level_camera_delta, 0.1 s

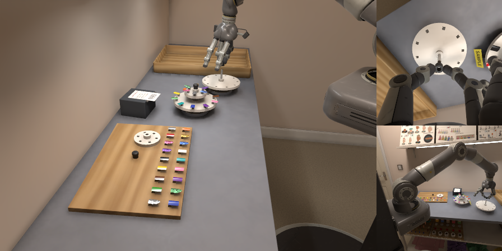R 171 427 1354, -6 100 5, -56 0 -83, 15, tips 0 -20 176, 30 108 169, 0 18 178, -30 108 169. Base. Camera 580, 1 50 87, 100 -2 0

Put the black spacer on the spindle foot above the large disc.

R500514500500500500485t500504499i500500500m500494498r500501500 B500500500
